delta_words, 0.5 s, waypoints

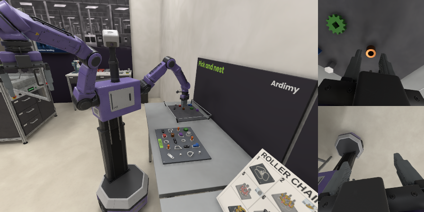R -434 146 479, 0 100 0, -71 0 -70, 94. L 272 578 1398, 0 100 0, -73 0 -68, 38. Base. Camera 1515, 1 39 92, 100 -1 0

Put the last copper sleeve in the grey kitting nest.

R right 0 L down 27 B500500500
